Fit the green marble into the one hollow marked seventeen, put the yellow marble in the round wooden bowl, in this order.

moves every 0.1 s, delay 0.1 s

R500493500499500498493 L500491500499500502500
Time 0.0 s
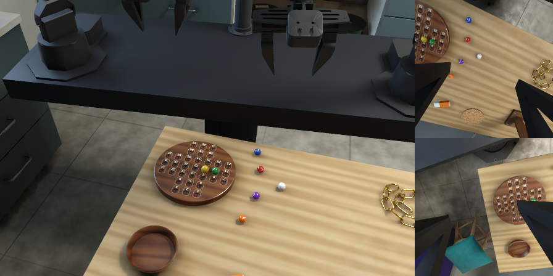C543 R478592425499600501599501484066 L538598398501600501599499484066

R502495496498497498500
R505499491497492498487
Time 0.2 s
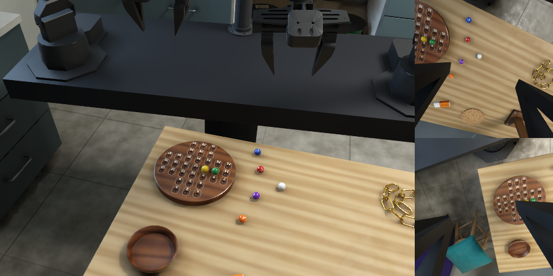C543 R478592425499600501599501484059 L538598398501600501599499484066

R510507483496485497500
R515515475496480497493
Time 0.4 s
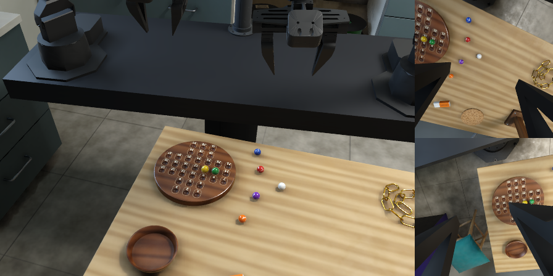C543 R478593424499600500599501489051 L538598398501600501599499484066

R520521469496477497500
R523526465496476498492
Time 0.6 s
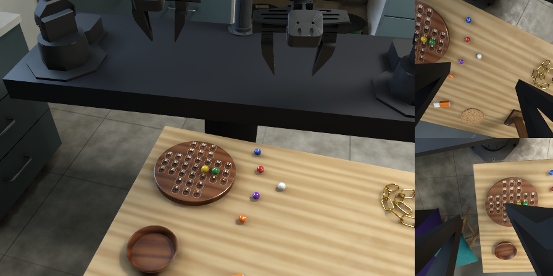C543 R480596421500600499600500501044 L538598398501600501599499484066

R526528461496476498500
R526529459496476497493
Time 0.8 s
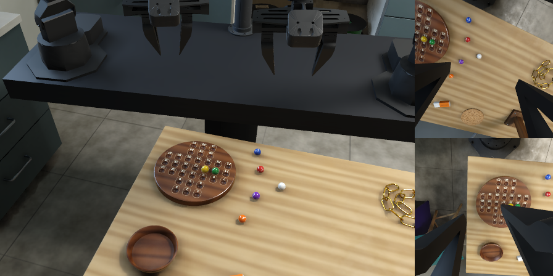C543 R484601416501600498599499515036 L538598398501600501599499484066

R527530458496476497500
R528531458496476497500
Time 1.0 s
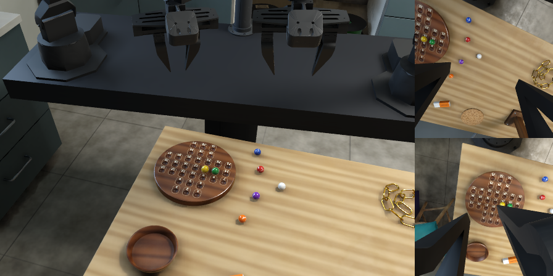C543 R488607410502600497596499528029 L538598398501600501599499484066

R528533459496476497500
R526535461496476497500
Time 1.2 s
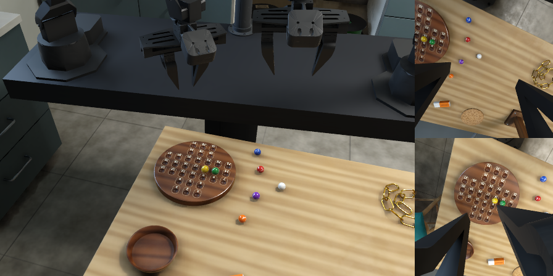C543 R492613404503600496591499541029 L538598398501600501599499484066

R522538464496476496500
R518540470496476496500
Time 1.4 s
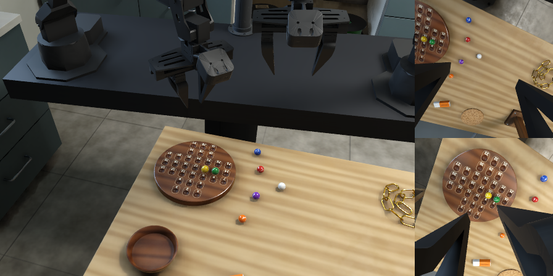C543 R496619398504600495584499554029 L538598398501600501599499484066

R513539478496476497500
R508536486497476498500
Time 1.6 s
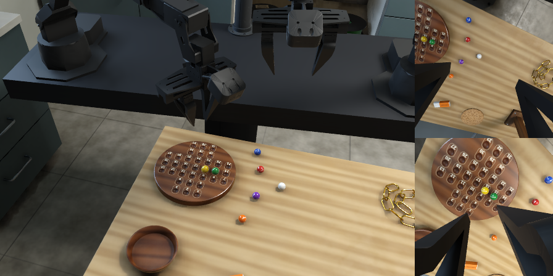C543 R498627394506600495576499565029 L538598398501600501599499484066

R505530492497477498500
R502525497498479499500
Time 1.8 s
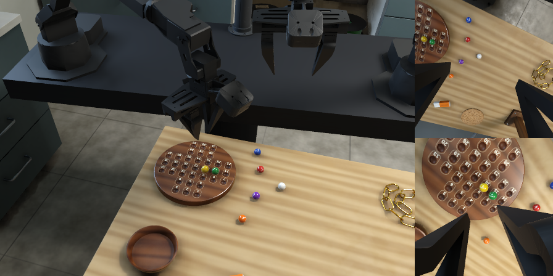C543 R499633392508600494566499575029 L538598398501600501599499484066

R501518499498485499500
R501512499
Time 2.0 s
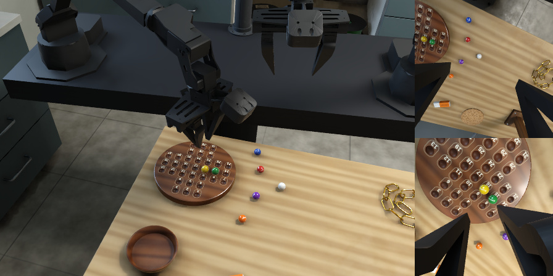C543 R500637392508599494557500582029 L538598398501600501599499484066

R501507499
hold
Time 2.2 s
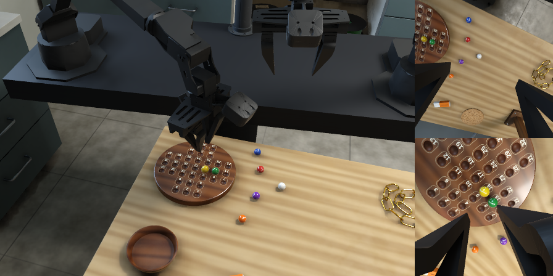C543 R500640392509599494554500584029 L538598398501600501599499484066

R501499499500499499500
hold
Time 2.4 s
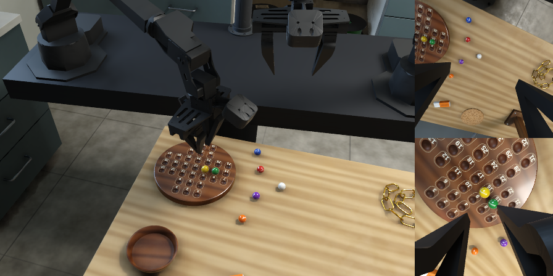C543 R500641392509599494553500585029 L538598398501600501599499484066

hold
R505497498499500498500
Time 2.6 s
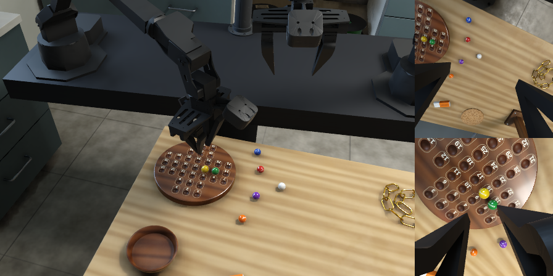C543 R500641392509599495553500585029 L538598398501600501599499484066

R511501496498500498500
R518509494497500498500
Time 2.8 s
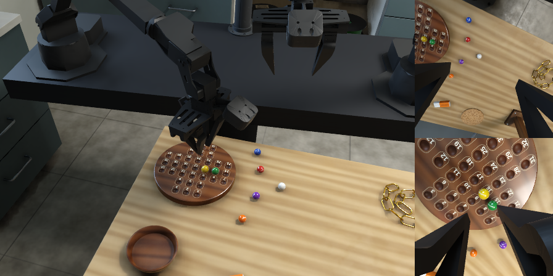C543 R500642392509600495553500585029 L538598398501600501599499484066

R524516493497499499500
R524521494
